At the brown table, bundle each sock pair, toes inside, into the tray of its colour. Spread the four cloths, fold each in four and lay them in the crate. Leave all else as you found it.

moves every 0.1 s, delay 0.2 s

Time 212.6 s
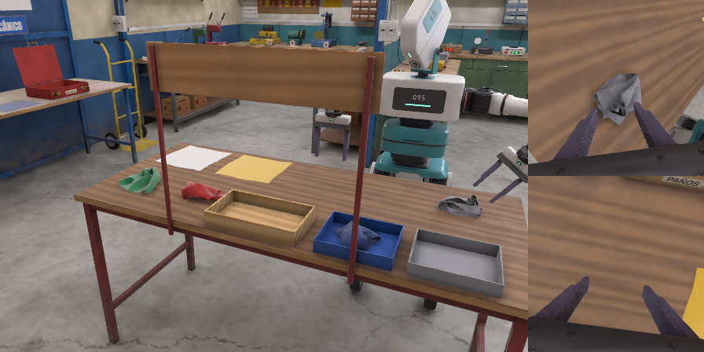C523 R566644641500600500410500544102e539591709 L695659587452584525447450568067e782597622

L500499500492513499507
L499500501493513499500
L497500501493514499506
L497500502493514500500
L496500502494514500507
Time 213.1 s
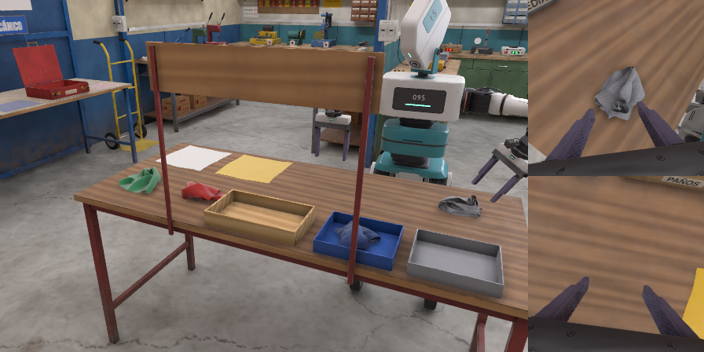C523 R566644641500600500410500544102e539590709 L695658587461590521464464586087e781596620

L495500503494515499500
L494500503494515499507
L494500503494514500500
L493500504493514500506e495497495
L493500504493514500500e495496494
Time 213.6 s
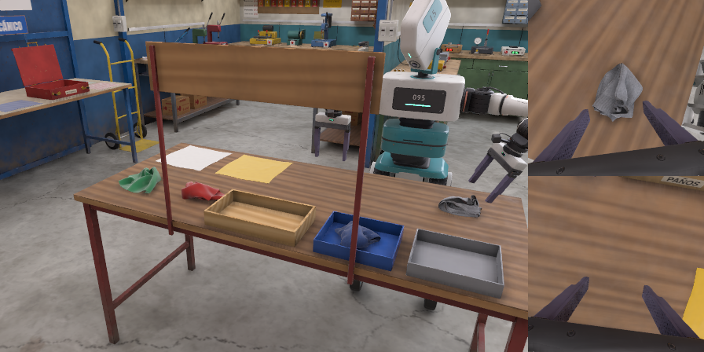C523 R566644641500600500410500544102e539591709 L692658589467592520491476597101e777596617

L492500504494514500507e493498495
L491500504494514500500e492498494
L491500505493514500507
L490500506493514500500
L490500505494514500505
